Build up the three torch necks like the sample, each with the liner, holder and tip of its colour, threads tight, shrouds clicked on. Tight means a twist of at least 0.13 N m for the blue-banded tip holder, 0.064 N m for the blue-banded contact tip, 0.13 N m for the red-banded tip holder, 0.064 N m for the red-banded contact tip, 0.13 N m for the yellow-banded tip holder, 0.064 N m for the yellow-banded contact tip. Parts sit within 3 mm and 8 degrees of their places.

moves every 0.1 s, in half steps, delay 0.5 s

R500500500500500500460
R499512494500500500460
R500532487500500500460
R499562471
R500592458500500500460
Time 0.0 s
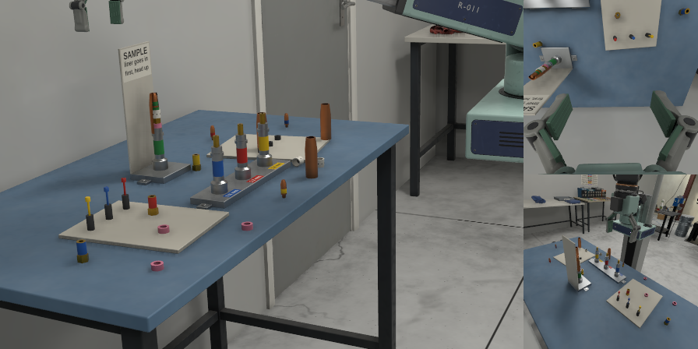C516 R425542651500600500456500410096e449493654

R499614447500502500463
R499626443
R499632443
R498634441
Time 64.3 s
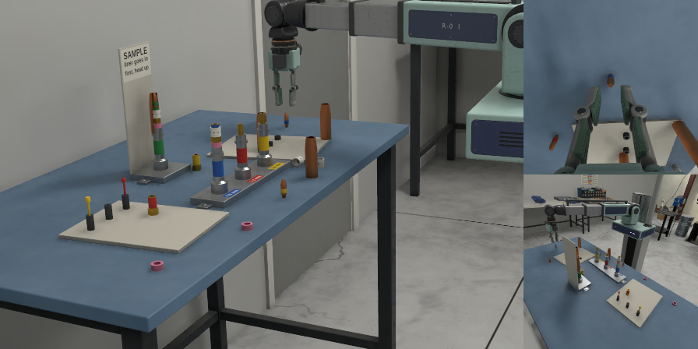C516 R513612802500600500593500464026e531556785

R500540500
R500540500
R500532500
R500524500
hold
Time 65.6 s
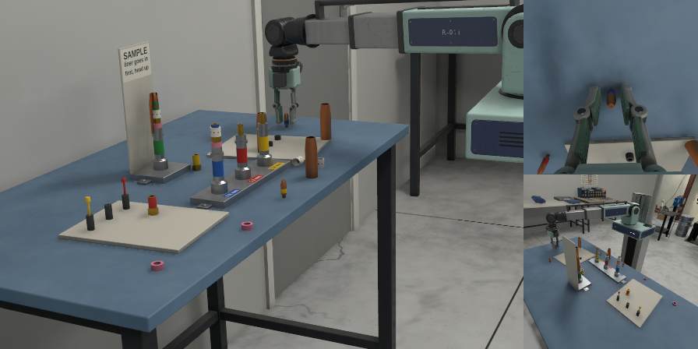C516 R513624802500600500593500464026e531566785

hold
hold
R500478500
R500452496
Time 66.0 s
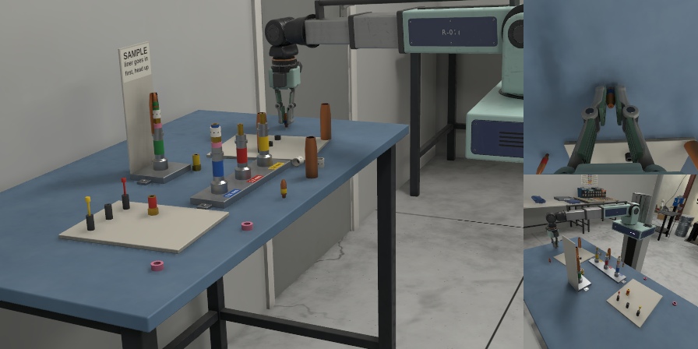C516 R513624802500600500594500465011e531566785

R494426478500496500500
R489412454500490500500
R480414423500482500500
R474422397500478500500
R469436377500472500500
R465446368500466500500
R465454364500460500500
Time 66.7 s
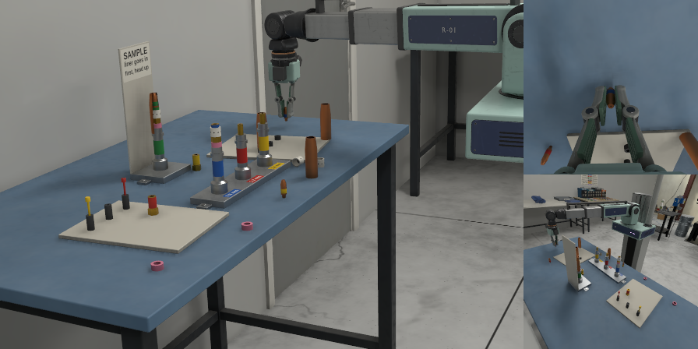C516 R512616800500600500594500466011e530557782

R465460364500456500500
R464464362498448501500
R464466362498442501500
R463468360497436499500
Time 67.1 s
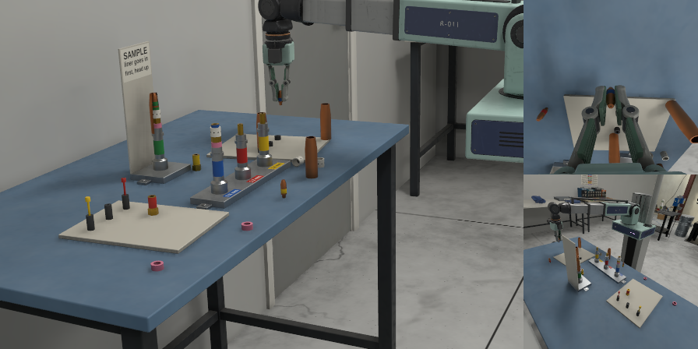C516 R507603780500600500598500481011e527548765

R463470360498430501500
R463470360500426500500
R465470359500424500500
R465470359500424500500
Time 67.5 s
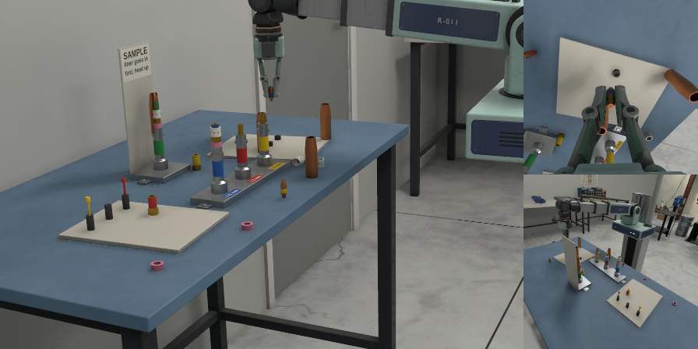C516 R501597758500600501600500509011e523542746

R465470359497424499500
R465470359497428499500
R463470360497430499500
R463470360498436501500
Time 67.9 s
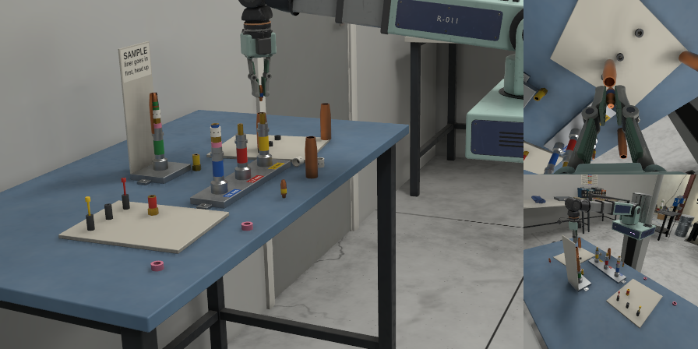C516 R496592738500600501590500543011e518538726

R463470360498440501500
R465470359498448501500
R465472359500454500500
R463476360500460500500
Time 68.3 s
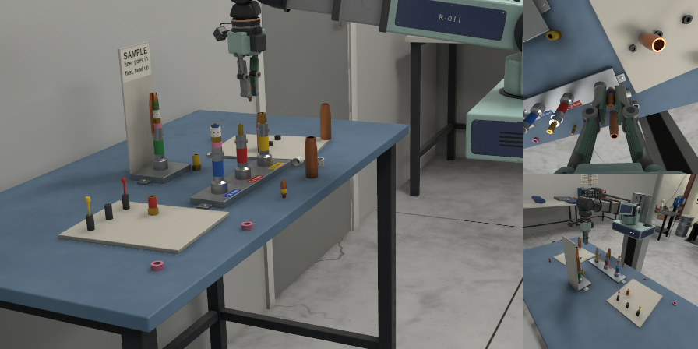C516 R490587715500600501564499577011e513534706

R463480360500466500500
R466490365498472501500
R468502375498478501500
R476518405498484501500
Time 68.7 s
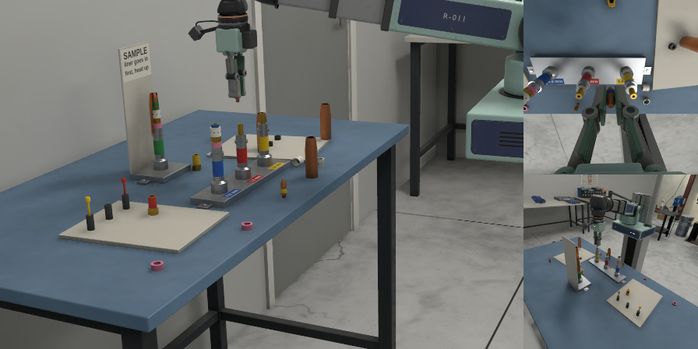C516 R484582692500600500536500593011e508530687

R482530435497488499500
R491526467
hold
hold
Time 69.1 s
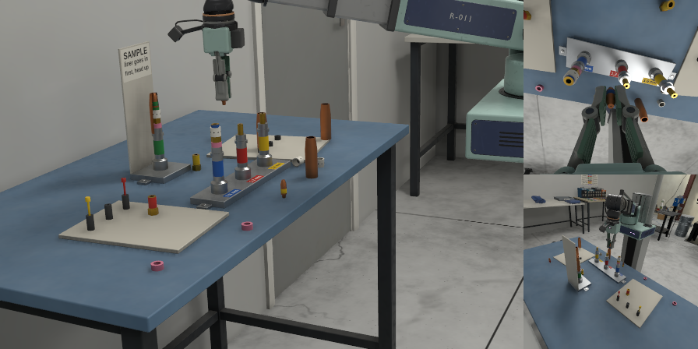C516 R478580666500600501515499599011e502528668

hold
hold
R500506500
R500510500
